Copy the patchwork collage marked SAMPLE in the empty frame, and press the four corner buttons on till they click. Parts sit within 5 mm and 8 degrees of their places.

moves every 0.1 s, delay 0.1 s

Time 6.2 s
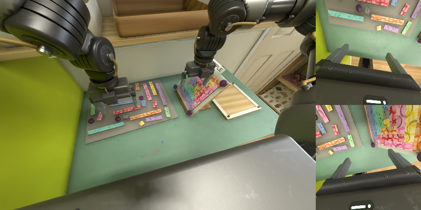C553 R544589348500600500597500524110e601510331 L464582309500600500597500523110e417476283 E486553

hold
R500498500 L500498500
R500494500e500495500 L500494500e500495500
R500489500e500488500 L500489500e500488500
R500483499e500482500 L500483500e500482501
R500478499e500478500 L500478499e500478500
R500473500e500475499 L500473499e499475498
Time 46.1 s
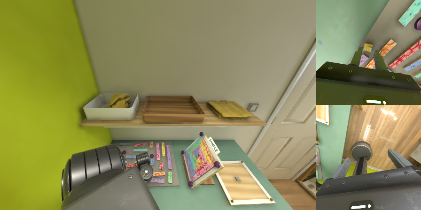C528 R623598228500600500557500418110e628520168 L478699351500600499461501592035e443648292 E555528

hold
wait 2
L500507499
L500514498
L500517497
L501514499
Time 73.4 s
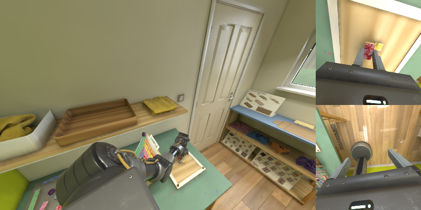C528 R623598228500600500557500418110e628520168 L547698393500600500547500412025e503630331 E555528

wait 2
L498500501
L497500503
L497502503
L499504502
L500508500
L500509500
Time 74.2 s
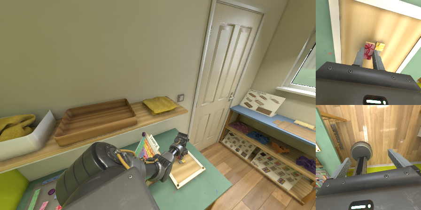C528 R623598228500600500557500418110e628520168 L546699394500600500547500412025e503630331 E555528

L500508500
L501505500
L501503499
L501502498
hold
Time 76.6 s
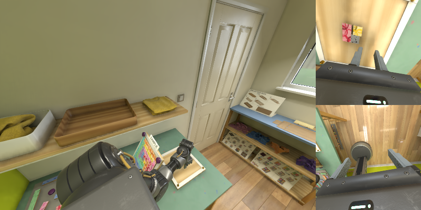C528 R623598228500600500557500418110e628520168 L549695372500600501546501411035e496641315 E555528

L494501443502502498500
L489501443502502497500
L483501446502501497500
L475501450502502497500
L468501455
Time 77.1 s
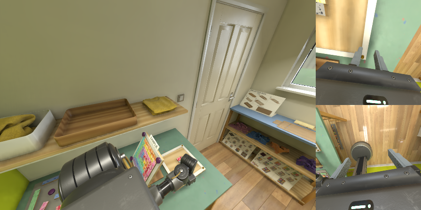C528 R623598228500600500557500418110e628520168 L545695343504600504543502410035e480649298 E555528

L461501461500502499500e450503479
L458501468
L461501475
L468501481499501501500
L477501486499501502500
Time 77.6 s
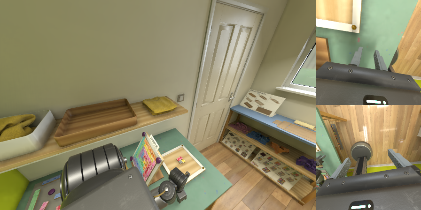C528 R623598228500600500557500418110e628520168 L527695325506600505541502409035e456651287 E555528

L485501491498500502500
L493500495
hold
hold
hold
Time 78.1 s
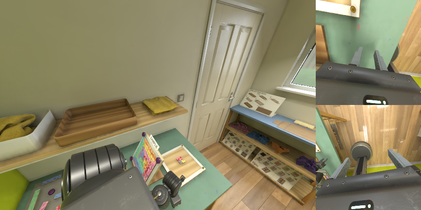C528 R623599228500600500557500418110e628520168 L520695321504600503541501409035e450650284 E555528

B497500502
B486500507
L499500500 B471500513
B456500516
B446500518
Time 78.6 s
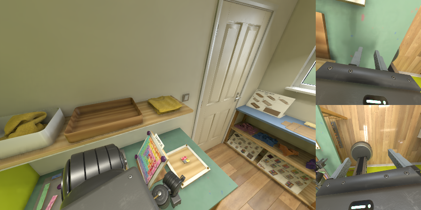C528 R622599228499600500557500418110e627520167 L519696320503600503541501409035e450650284 E555528

B440500523
R498499498 B438500526
B442500526
B450500523
B463501517
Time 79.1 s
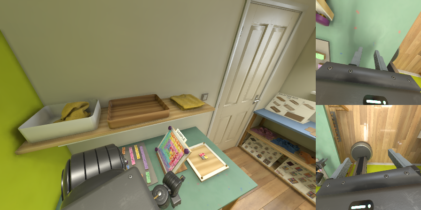C528 R623598228500600500557500418110e631520169 L520695321504600503541501409035e453650287 E555528

B478501510
hold
hold
hold
R502501501
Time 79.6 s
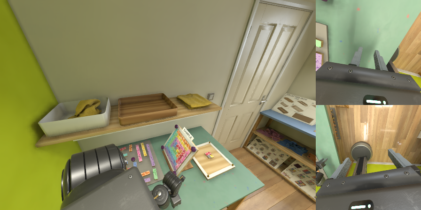C528 R623599228500600500557500418110e628520168 L520695321504600503541501409035e450650284 E555528

hold
hold
hold
hold
hold
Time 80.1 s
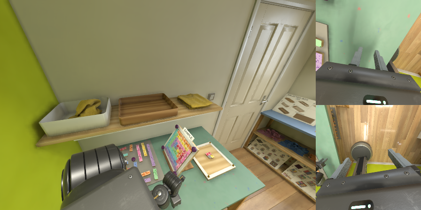C528 R623598228500600500557500418110e629520169 L520695321504600503541501409035e451650285 E555528

hold
L493500503500499500500 B500500500
L485499508501497500500
L472500515501490500500
L463500521500482500500
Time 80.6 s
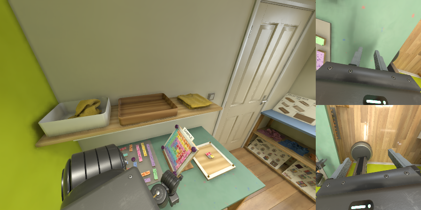C528 R623599228500600500557500418110e628520168 L517695323504600504543502410035e449650284 E555528

L456500527500476500500
L453500532500473500500
L454500536501472500500
L456500539502471500500
L460500543502471500500
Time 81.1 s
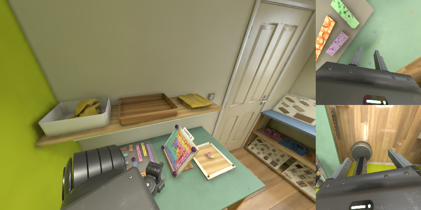C528 R623599228500600500557500418110e628520168 L495695338503600505577501436035e446649277 E555528

L461501545502471501500
L462500547503471501500
L462500547503471501500
L461500545502472500500
L461500543502472500500
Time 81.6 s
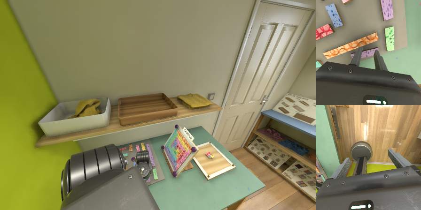C528 R623599228500600500557500418110e628520168 L476696360499600509598503480035e450650284 E555528

L460499541501472500500
L462500538500474500500
L465502532498481500500
L472505525497489499500
L482507516496495498500
